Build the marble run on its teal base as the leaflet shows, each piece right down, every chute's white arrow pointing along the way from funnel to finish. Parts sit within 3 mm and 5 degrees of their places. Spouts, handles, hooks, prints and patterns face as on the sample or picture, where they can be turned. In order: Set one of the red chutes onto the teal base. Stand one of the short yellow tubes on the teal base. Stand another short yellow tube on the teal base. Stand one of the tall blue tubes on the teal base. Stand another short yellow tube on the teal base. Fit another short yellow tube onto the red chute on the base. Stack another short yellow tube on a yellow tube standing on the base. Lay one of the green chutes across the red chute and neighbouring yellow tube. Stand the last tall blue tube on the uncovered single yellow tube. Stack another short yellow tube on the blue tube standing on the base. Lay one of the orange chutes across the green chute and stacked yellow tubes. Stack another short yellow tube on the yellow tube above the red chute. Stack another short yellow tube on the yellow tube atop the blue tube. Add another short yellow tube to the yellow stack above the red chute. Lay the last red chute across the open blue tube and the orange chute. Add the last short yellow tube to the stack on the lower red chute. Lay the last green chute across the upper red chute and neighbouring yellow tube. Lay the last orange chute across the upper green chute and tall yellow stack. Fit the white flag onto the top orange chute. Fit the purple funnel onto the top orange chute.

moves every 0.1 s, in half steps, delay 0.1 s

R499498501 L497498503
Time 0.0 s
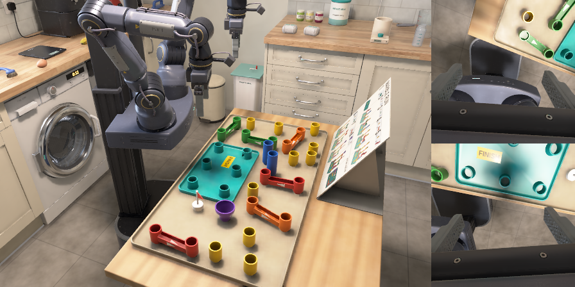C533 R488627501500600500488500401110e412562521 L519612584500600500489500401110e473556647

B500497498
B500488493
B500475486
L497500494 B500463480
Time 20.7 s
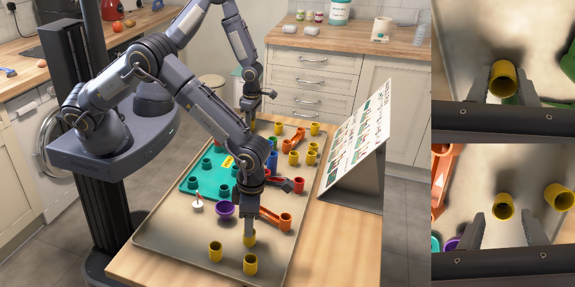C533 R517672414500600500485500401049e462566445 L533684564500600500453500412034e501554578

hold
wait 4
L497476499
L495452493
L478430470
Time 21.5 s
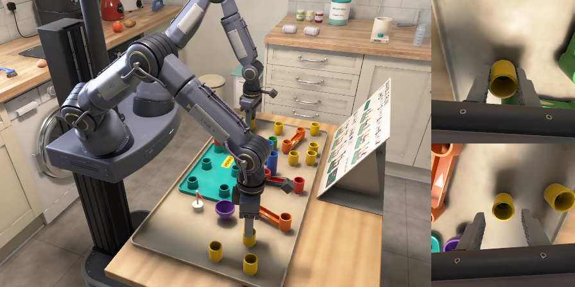C533 R518672414500600500485500401049e462566445 L533681564500600500453500412033e500553578

L458428442
L439434415
L432450403
L426460395
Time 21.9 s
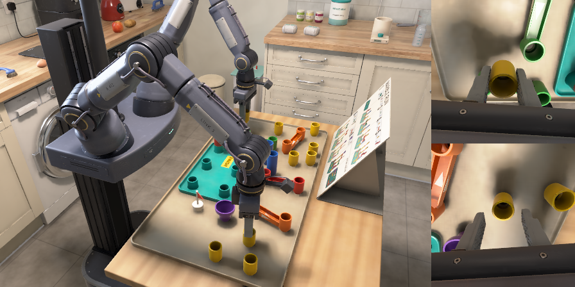C533 R517671414500600500485500401049e462566445 L524667551500600500453500412033e488544576

L426466395
L424474395
L423482392
L425494393
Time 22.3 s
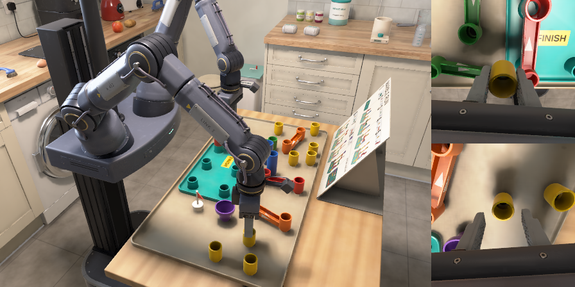C533 R517672414500600500485500401049e462567445 L511661532500600500453500412033e480539567

L425506391
L427522397
L434534407
L451542432
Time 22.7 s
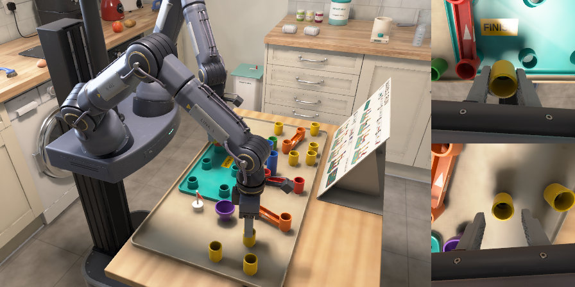C533 R517672414500600500485500401049e462567445 L494663508500600500453500412033e476540552

L468540457
L486524482
L496508495
hold
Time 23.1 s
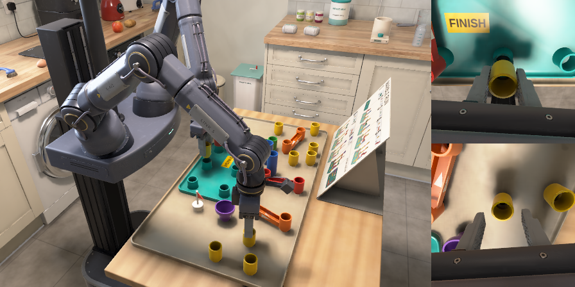C533 R517672414500600500485500401049e462567445 L488670499500600500453500412033e474545539

hold
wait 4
R501520502 L498510505
R500544500 L496520506
R498560501 L497526503
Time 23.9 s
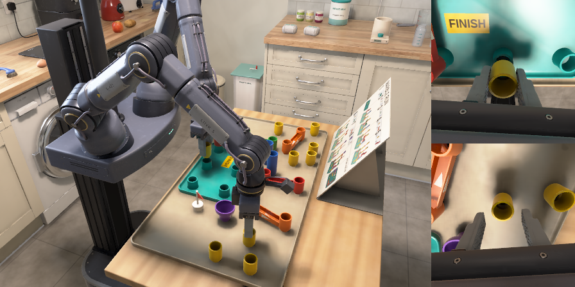C533 R518673414500600500485500401049e462567445 L488671499500600500453500412033e475545539

R500552500498500501460 L498522501
R499534503498500501460 L499520503
R499510503500500500460 L500518504
R498498501500500500460 L498518505
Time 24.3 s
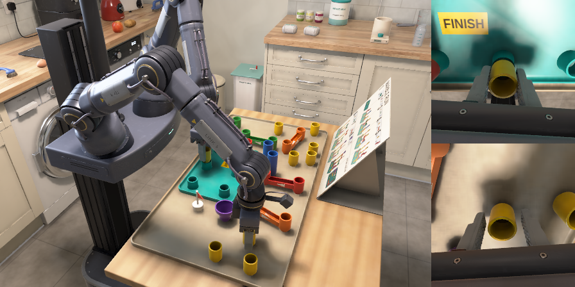C533 R518683413500600500485500401041e466573443 L488676499500600499453500412033e476548535

L498518505
R499498503
hold
hold
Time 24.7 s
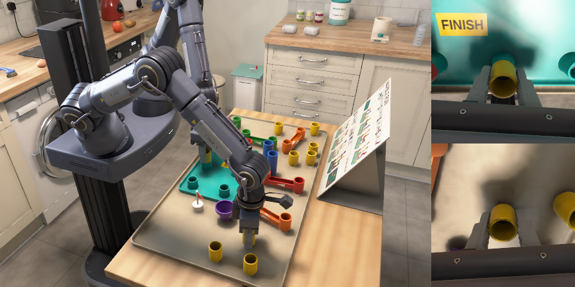C533 R517683413499600500485500401033e466574443 L488677499500600499453500412033e476549534

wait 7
R499496503 L498506505
L500500504500500500516
hold
hold
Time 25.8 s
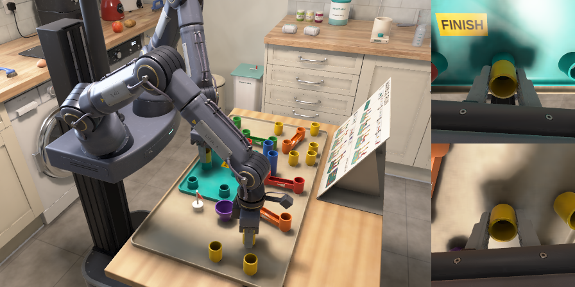C533 R518683414499600500485500401033e466574443 L488677499500600499452500412033e476549534

R499498503 L499500503
hold
hold
R498494501 L496494502
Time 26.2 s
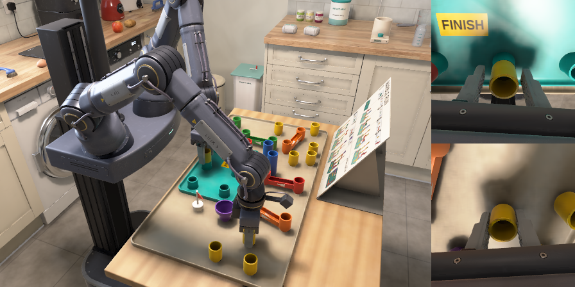C533 R518683414499600500485500401033e466573443 L488677500500600500453500412049e476549534

R499476503 L497476503
R497454508 L499454503
R487436536 L507424501500502500500
R479432568 L519406503500506500500
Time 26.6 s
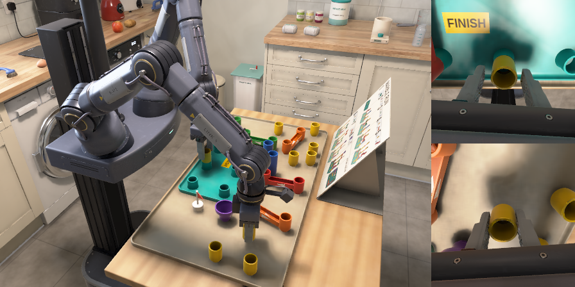C533 R517677415500600500485500401033e464571444 L488671500500600500452500412049e475546537

R472444597 L556420508500516500500
R466460613 L596448511500526500500
R463482621 L621476513500532500500
R462492623 L627486512500534500500
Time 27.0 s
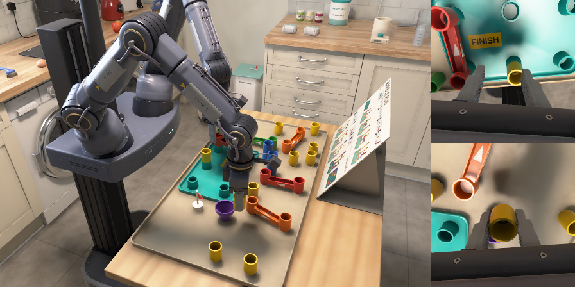C533 R511667434500600500485500401033e458557454 L502657501500600500441500419049e477541550

R461498621 L624490514500534500500
R465502611 L622492515502532499500
R472512586 L619502514499532498500
R481518556 L608514512499528498500
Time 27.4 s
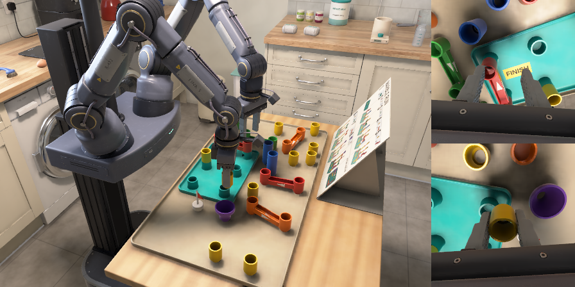C533 R504668458500600499485499401033e454550466 L528655504500600500424500435049e489548553

R490514528 L573530508499520498500
R496506511 L540538502500512500500
L511526500
L503510501
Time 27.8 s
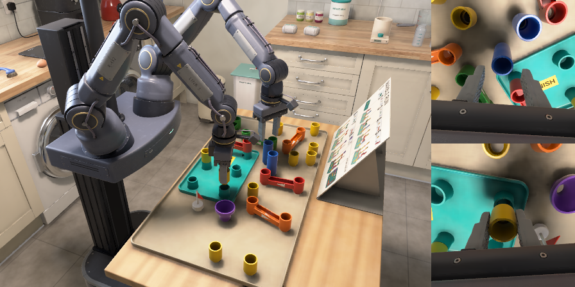C533 R503670463499600500485500401033e455549470 L542661505499600500416499445049e499556553

hold
hold
hold
L497498499
L497498497
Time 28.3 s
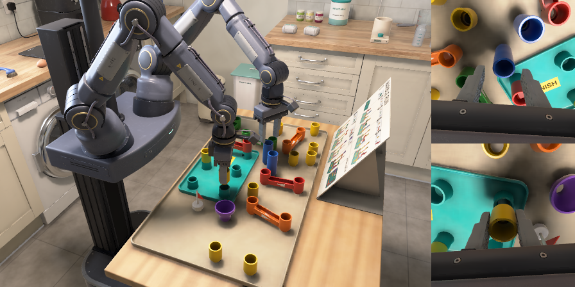C533 R503670463499600500485500401033e455550469 L542662505500600500416499445049e500557552

R497500499 L495498498
hold
hold
hold
R498510501 L498522501
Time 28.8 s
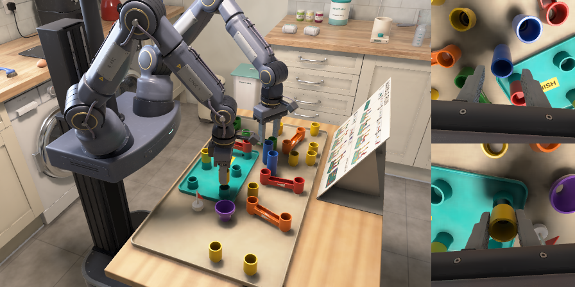C533 R503670463499600500485500401033e455550469 L542661505500600500416499445049e500556552

R498520501 L498548501
R498524501 L499562503
R498522501 L499558503501500497460
R496520502 L498534501501500497460
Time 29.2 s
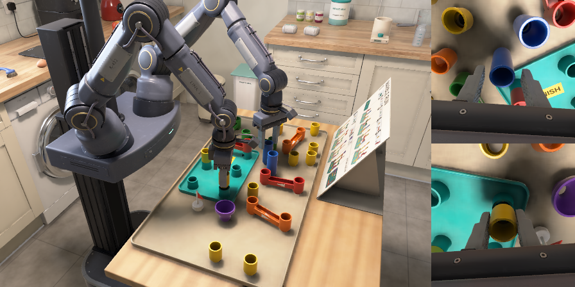C533 R503674463499600500485500401033e457551469 L542670505499600500416499445049e502560550

R496518502499500498500 L497512499500500500460
R496518500
R496518500 L498498501500500500461
hold
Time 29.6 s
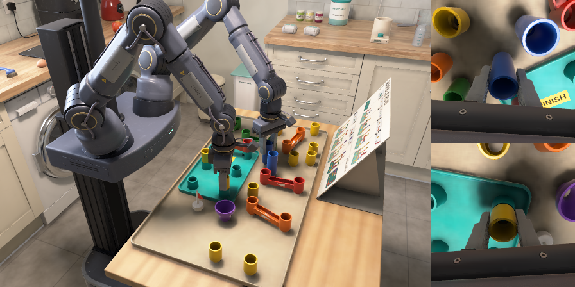C533 R503677463501600499485500401033e459553469 L542674505500600500416500445034e504562548

R496514500
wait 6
L501498502
hold
hold
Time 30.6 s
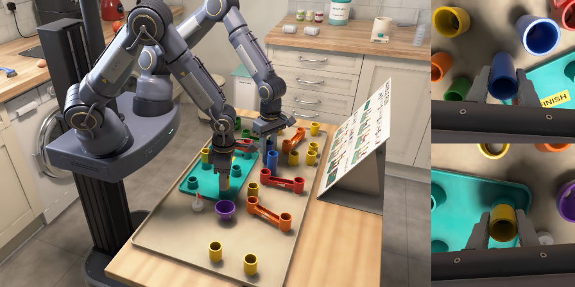C533 R503677463500600500485500401033e459553469 L542674505500600500416500445033e504562548

hold
R496506500
R498502501500500500516
R498500501
hold
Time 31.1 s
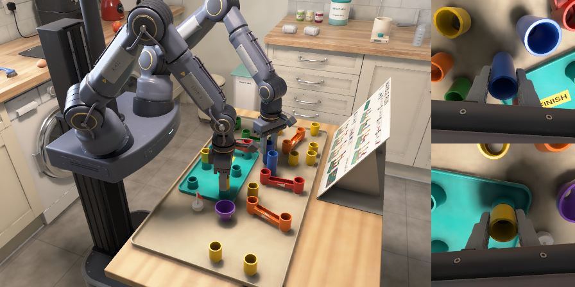C533 R503677463500600500485500401033e459553469 L542674505500600500416500445033e504562548

hold
hold
hold
R498494501
R498474501e490488507 L498500501
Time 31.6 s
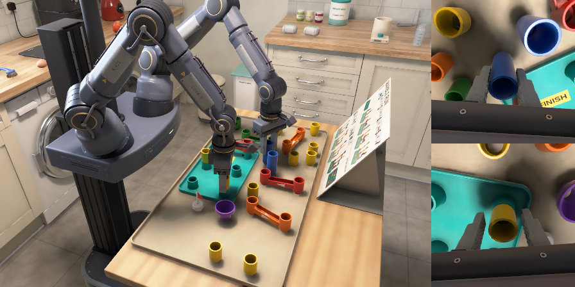C533 R503677463500600500485500401049e459553469 L542674505500600500416500445033e504562548

R497450499e473474507 L498496501
R502418488 L493476499
R504404470500498500500 L483452492
R512428432 L449444472
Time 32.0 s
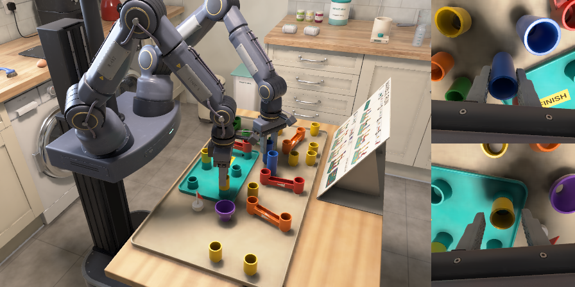C533 R503668462500600500485500401049e453548470 L542673505500600500416500445033e503561549

R518466394 L415448450
R522496370500498500500 L394456437
R523508366 L392464436
R522514370500498500500 L414484452
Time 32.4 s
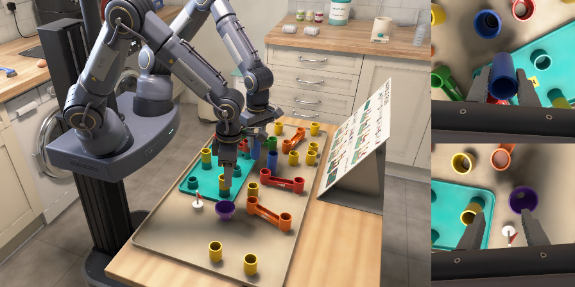C533 R507658443500600500486500401049e450548460 L527662496501600500416501445033e494553546

R522516370500498500500 L437500466
R524518370 L467508484
R524518374499498498500
R524522379
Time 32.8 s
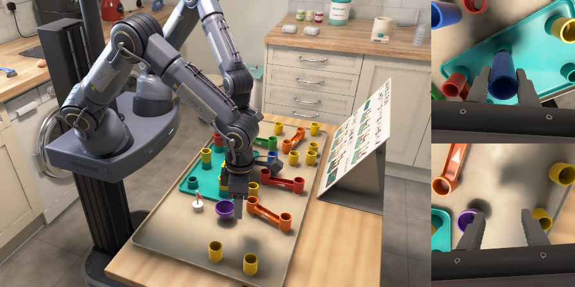C533 R511662416500600501488501401049e455558447 L514661488500600500416500445033e488551542

R521528386497498499500 L499498503
R514538422
R507542460
R504528489 L499498503
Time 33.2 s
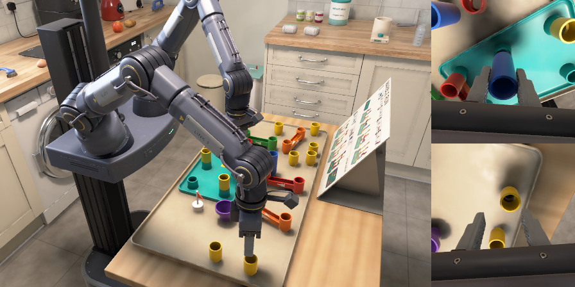C533 R516668393500600500489500401049e460572436 L514661488500600500416500445033e488551542

R502508499
R499498503500500500500
hold
hold
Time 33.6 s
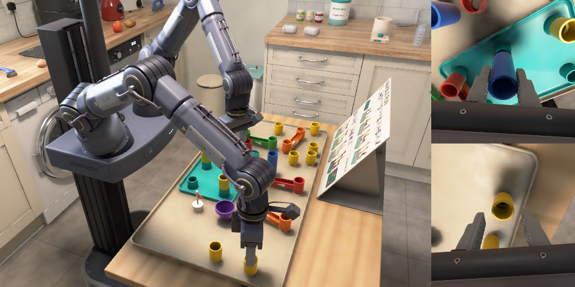C533 R516671392500600500489500401049e461575434 L514661488500600500416500445033e488551542

hold
hold
R500498504
R500496504 L500500504
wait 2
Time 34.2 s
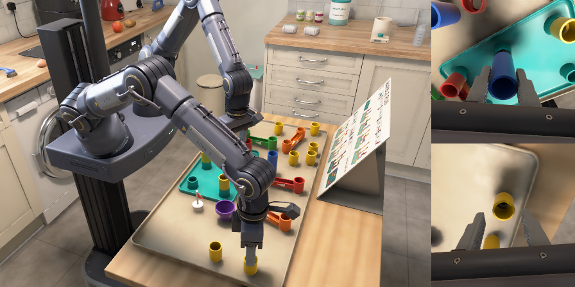C533 R516671392500600500489500401049e461575434 L514661488500600500416500445033e488551542

hold
R501522502 L497508503
R501546502 L497518503
R500560500 L499524503
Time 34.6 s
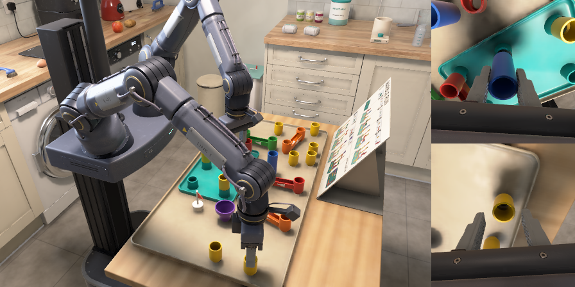C533 R516674392500600500489500401049e461576434 L514662488500600500416500445033e488551542

R498554501500500500460 L499522503
R499532503499500498460 L497520503
R499510503499500498460 L497520503
L498518505
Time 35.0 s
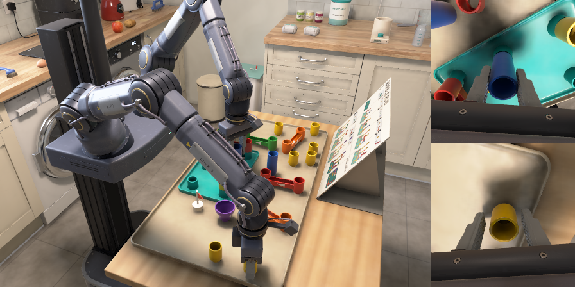C533 R516684392500600500489500401049e464582432 L514666488500600500416500445033e489553540

R498498501500500500462 L498520505
hold
hold
L498514505
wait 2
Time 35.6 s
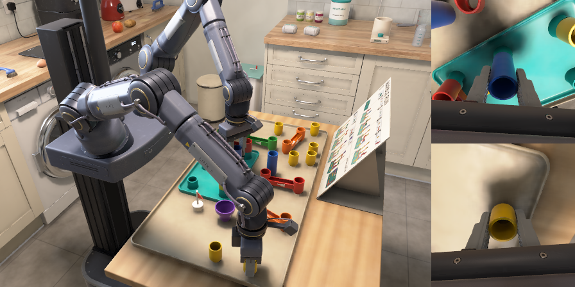C533 R516683392500600500489500401033e464582432 L514667488500600500416500445033e490554539

hold
L498508505
L499502503500500500516
L499500503
R499498503
hold
R499494503 L497494503
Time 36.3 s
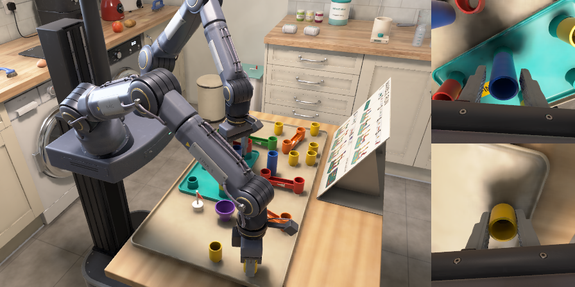C533 R516683392500600500489500401033e464582432 L514668488500600500416500445049e490554539

R498476505 L499474503
R493458514 L501446502
R478448544e487440532 L511412504
R463452577 L526400510
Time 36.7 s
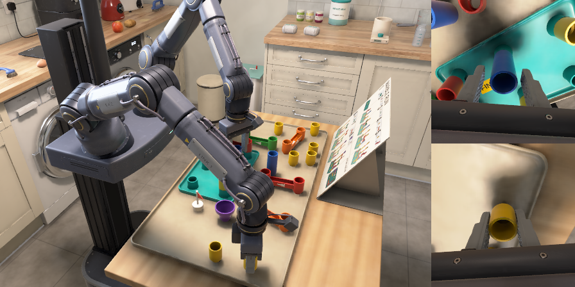C533 R516680393500600500489500401033e462579433 L514663488500600500416500445049e488552542

R453460603 L569426523500496500500
R448468612 L608466532500494500500
R446474613 L630502538500494500500
R446474613 L631518537500494500500
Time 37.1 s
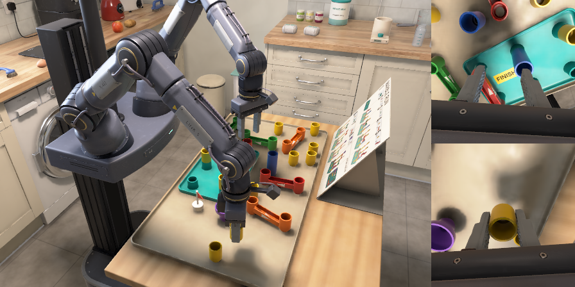C533 R507671411501600500489500401033e457562443 L527648492500600500417500444049e490549549

R445474615 L630530538500494500500
R444474613 L620538535499496498500
R444476613 L600566529499496498500
R443478616 L575588522
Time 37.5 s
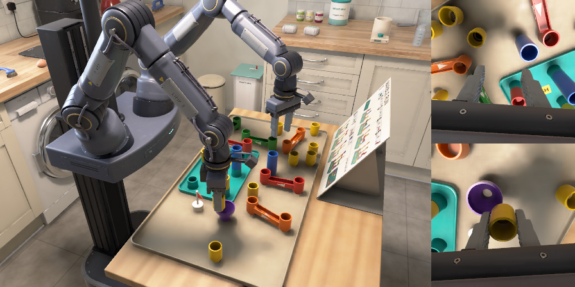C533 R497666434501600500489500401033e448549455 L553653499499600500420499441049e502561548

R446488613 L542586512
R444500613 L520568506
R446512606 L504536500
R450520600
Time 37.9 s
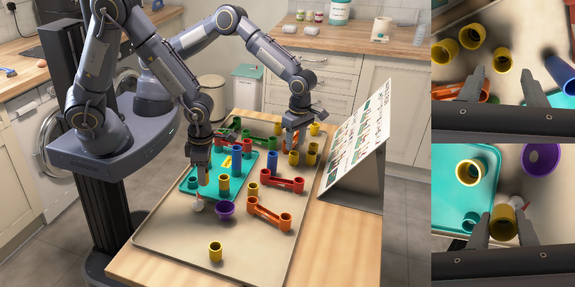C533 R486664457501600500489500401033e441541466 L564670502499600500420499440049e511573546

R462526578 L498500501
R474528551
R488520523
hold
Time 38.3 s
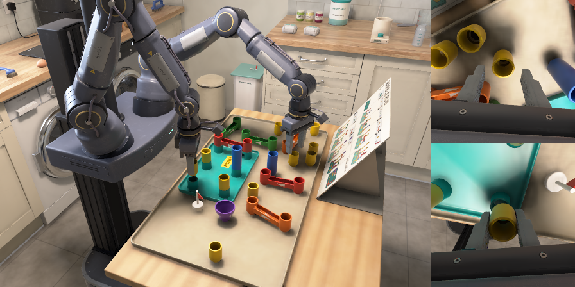C533 R478669473500600500489500401033e442540474 L564672502500600500420500440049e511574546

R498500501500500500500 L497498499500498500500
R498498501
L498498501
hold
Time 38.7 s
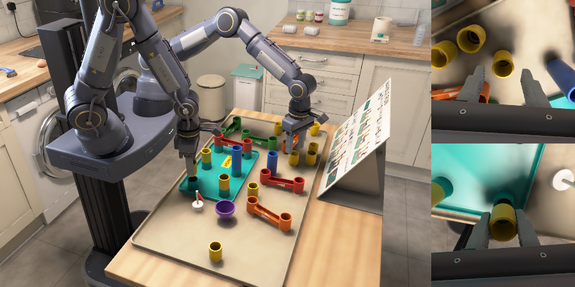C533 R477670474500600500489500401033e443541475 L564671502500600500421500439049e511574546

hold
R499500498
hold
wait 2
R498510501 L498522501
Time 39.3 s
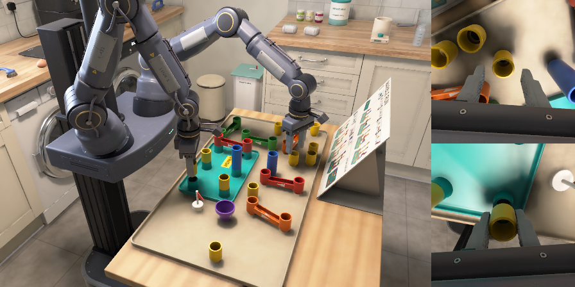C533 R478670474500600500489500401033e443541475 L565671502500600500421500439049e511574546

R498520501 L499546503
R497524499 L499560503
R497522499 L498552501500500500460
R496520500 L496532500500500500460
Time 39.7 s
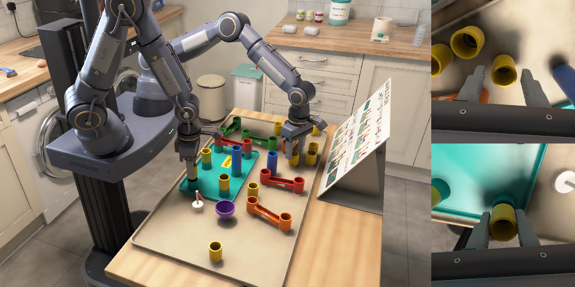C533 R478674474500600500489500401033e446543475 L565679503500600500421500439049e513579545

R496518502 L498510501499500498460
R496518502 L498500501
R496518500 L498498501
R496514500 L497498499500500500462
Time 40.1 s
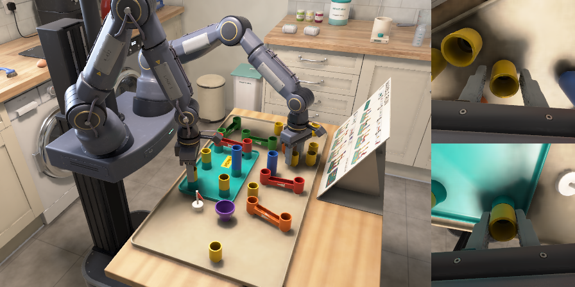C533 R478677474501600500489500401033e450545475 L565684503500600499421500439038e514581544

hold
hold
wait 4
L499498498
hold
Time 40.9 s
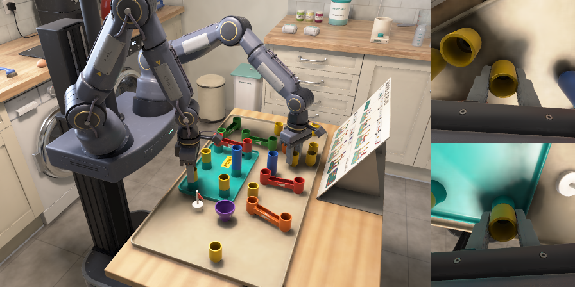C533 R478677474501600500489500401033e450545475 L564684502500600499421500439033e514581544

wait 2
R496508500
R498502501501500502516
R498500501
R498500501500500500500
